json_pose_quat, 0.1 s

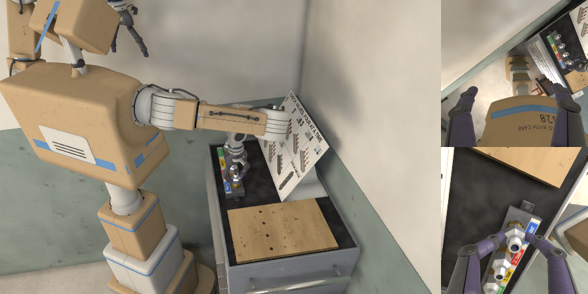R 250 -377 70, 0 1 -100, -78 62 1, 29, tips 0 -23 145, 0 23 146. L 295 60 535, 0 0 -100, 0 -100 0, 126, tips 0 75 146, 0 -74 147. Base. Camera -552 -729 941, 69 36 -63, 42 -91 -6
{"right": {"position": [0.250, -0.377, 0.070], "rotation": [0.004, -0.434, 0.901, 0.005], "gripper": 0.029, "thumb": [0.000, -0.023, 0.145], "index": [0.000, 0.023, 0.146]}, "left": {"position": [0.295, 0.060, 0.535], "rotation": [0.001, -1.000, 0.000, 0.001], "gripper": 0.126, "thumb": [0.000, 0.075, 0.146], "index": [0.000, -0.074, 0.147]}, "base": [0.000, 0.000, 0.000]}

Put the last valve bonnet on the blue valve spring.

{"right": {"position": [0.250, -0.376, 0.069], "rotation": [0.005, -0.190, 0.982, 0.004], "gripper": 0.014, "thumb": [0.000, 0.004, 0.133], "index": [0.000, -0.017, 0.125]}, "left": {"position": [0.296, 0.060, 0.535], "rotation": [0.000, -1.000, 0.000, 0.000]}}
